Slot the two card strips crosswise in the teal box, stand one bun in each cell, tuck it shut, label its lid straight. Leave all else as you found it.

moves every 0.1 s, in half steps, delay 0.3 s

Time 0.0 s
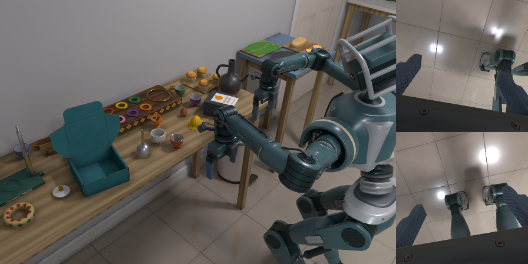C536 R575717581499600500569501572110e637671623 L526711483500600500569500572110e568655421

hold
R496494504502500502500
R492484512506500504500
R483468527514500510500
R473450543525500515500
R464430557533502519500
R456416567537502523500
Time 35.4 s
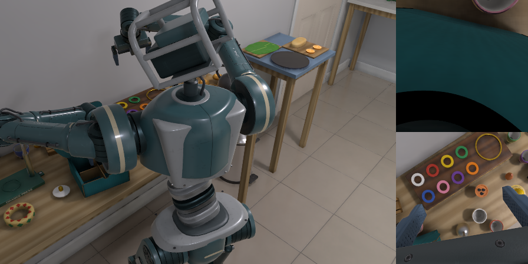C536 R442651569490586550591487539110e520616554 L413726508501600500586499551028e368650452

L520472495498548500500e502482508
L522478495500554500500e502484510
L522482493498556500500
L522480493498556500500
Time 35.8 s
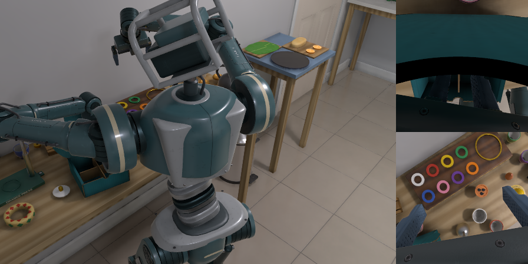C536 R442651569490586550591487539110e520616555 L416717507501600500597499526028e368646452

L522482493500554500500
L522480493500554500500
L520480493500554500500
L520482495500552500500
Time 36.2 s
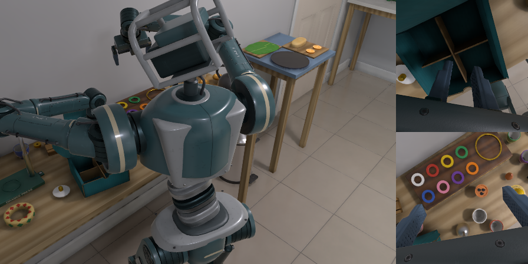C536 R442651569490586550591487539110e520616554 L420713505500600499599499485028e368644454

L518484495498546500500
L514488496498536500500
L510492498500524500500
L506496500500514500500
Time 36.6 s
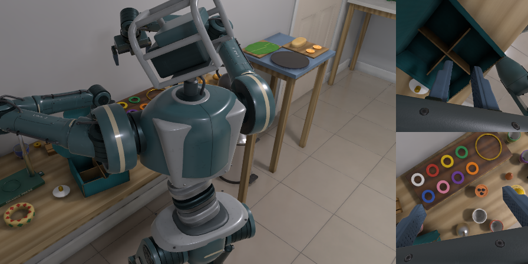C536 R442651569490586550591487539110e520616554 L424709504500600499586499449028e369642456

L502498500
hold
hold
B500499502
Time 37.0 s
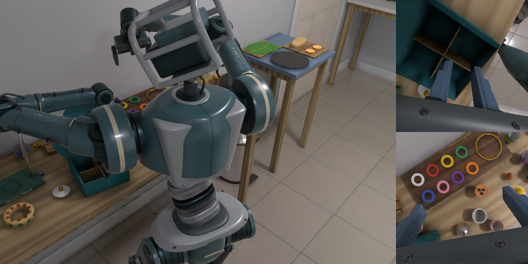C536 R442651569490586550591487539110e520616554 L426708503500600499579499438028e369642457

B499496508
B498492516
B498488524
B497484532
B497480541
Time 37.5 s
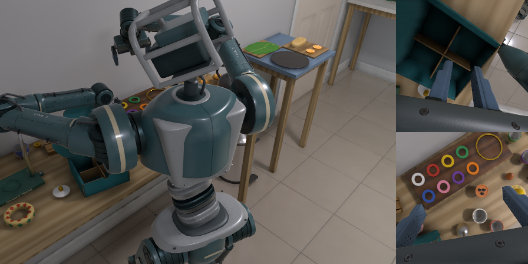C536 R441651569489586550590487541110e519616555 L426708502500600499580499440028e370642454

L500500500 B496476548
B496472554
B495470560
B495467566
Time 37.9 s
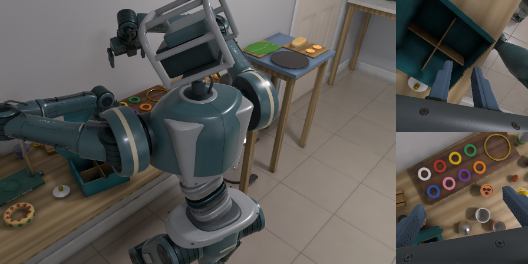C536 R436651564484586549586487550110e515616559 L428708497500600499586499449028e379642442

B495465570
B495463573
B495462576
B495462577
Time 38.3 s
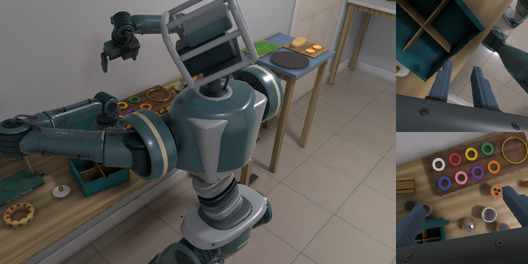C536 R430651555476586545575487565110e507616565 L434708487500600499594499466028e396642423

B495461578
B495461578
B495462577
B495463574
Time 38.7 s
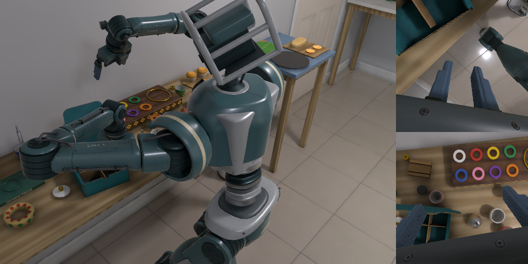C536 R423651542466586538558487580110e497616569 L443708477500600499599499488028e421642406

B495465571
B495466568
B495469562
B496472557
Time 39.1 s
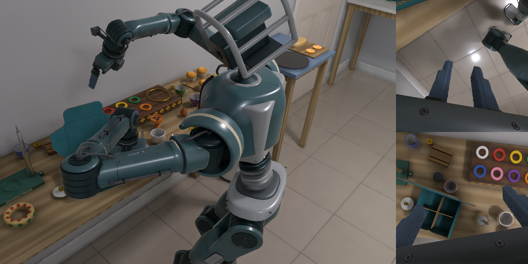C536 R420651528458586530539487591110e485616571 L454708469501600499599499510028e448642395

B496475550
B496478544
B497482536
B498486528
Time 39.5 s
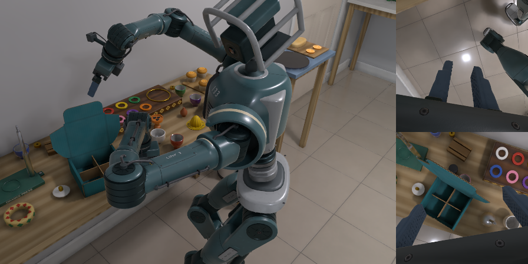C536 R420651517454586521521487597110e477616571 L464708465501600499596500528028e471642391

B498490520
B499495512
hold
hold
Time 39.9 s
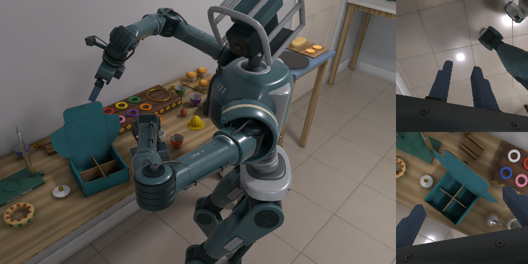C536 R421651511452586517511487599110e472616570 L470708463501600499593499538028e482642391

hold
hold
R506504512500502500500
R513510526498504498500
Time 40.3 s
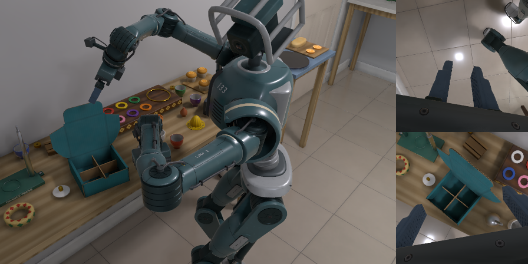C536 R421651509452586516510487599110e472616570 L470708463501600499592499539028e483642391

R524520547496508494500
R534526567494512492500
R545534587492514492500
R551540600492516490460
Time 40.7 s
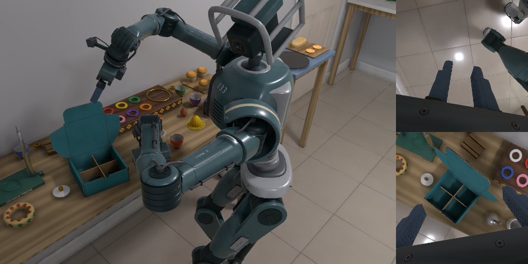C536 R423653513453587516512488599110e472617576 L470708463501600499592499539028e483642391

R553542606492518488500
R555542606492518488500
R555542606492518488500
R555542606492518488500
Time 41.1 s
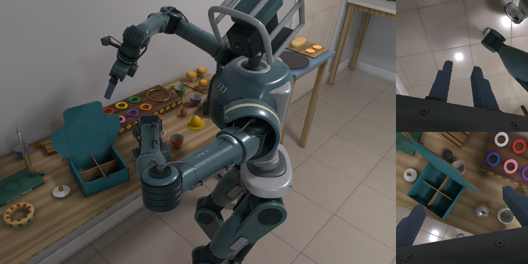C536 R433660532460590515522493597102e478623597 L470708463501600499592499539028e483642391

R553542606492518488500
R555542604492518488500
R555544604492518488500
R553542604492518490500e606534573
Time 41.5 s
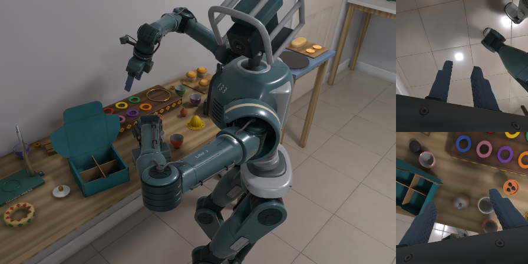C536 R446669554469594513534498594070e492631618 L470708463501600499592499539028e483642391

R555542606492518488500e616530562
R555540604492518488500
R555540604492518488500
R555542604492518488500
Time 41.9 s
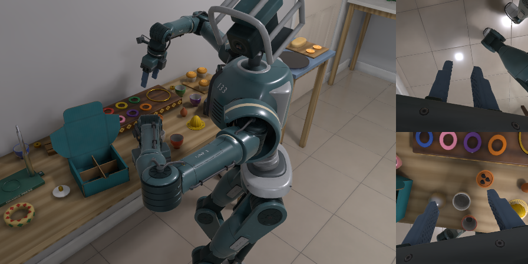C536 R459679576477597510546502589070e516639633 L470708463501600499592499539028e483642391

R553542604492518488500
R553542604492518490500
R555540604492518490500
R555540602492518488500
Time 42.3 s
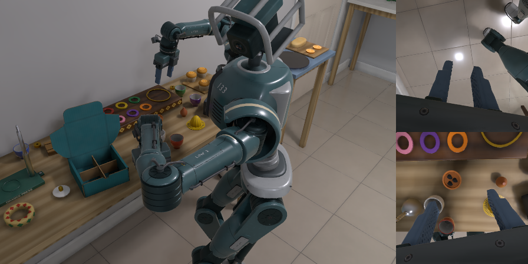C536 R471688598486599505558504582070e542646639 L470708463501600499592499539028e483642391

R553540602492518488500e572512486
R551540602492518490500e558514486
R553542604492518490500
R555542602492518490500
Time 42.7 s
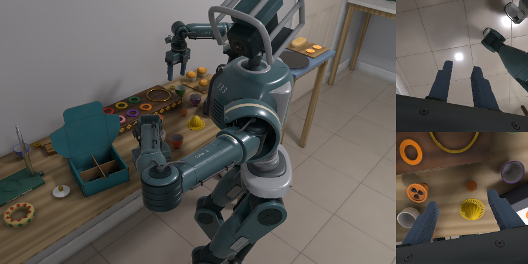C536 R484697620494600499568505573070e561649636 L470708463501600499592499539028e483642391

R553540602492518488500
R551538602492518488500e508498498
R551540602494518490500e498504500
R551540600494518490500e492502502
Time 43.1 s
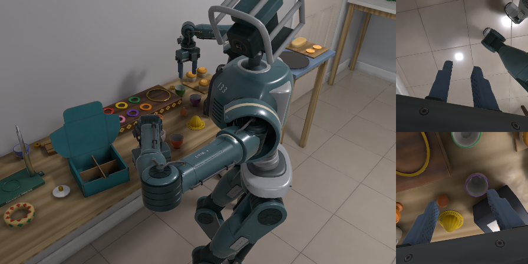C536 R496706642501600492578504563070e570649634 L470708463501600499592499539028e483642391

R545534589494516492500e480498507
R538530575494512492500e472498509
R526520553496508494500e478500505
R515512534498506496500
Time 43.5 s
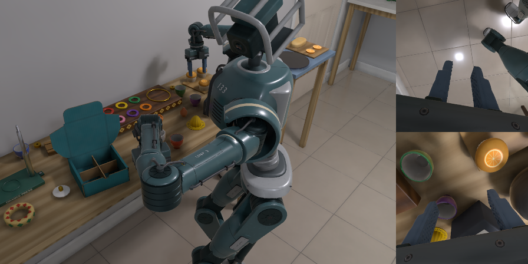C536 R509714664507599485586502551070e568649634 L470708463501600499592499539028e483642391

R506506514
R502502504
hold
hold
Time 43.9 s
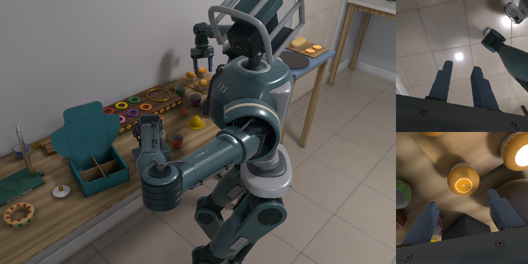C536 R514718674509598481589501546070e564649636 L470708463501600499592499539028e483642391

R500506498
R500516498
R502530496
R502538496
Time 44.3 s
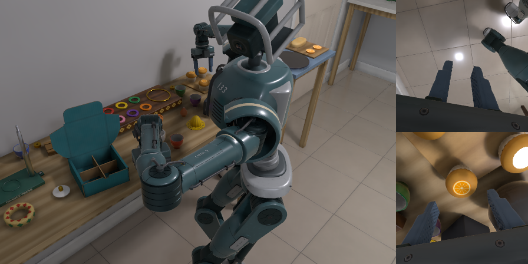C536 R514719674509598482589500546070e564649636 L470708463501600499592499539028e483642391

R502544496
R502546496500500500497
R502540496
R502528498
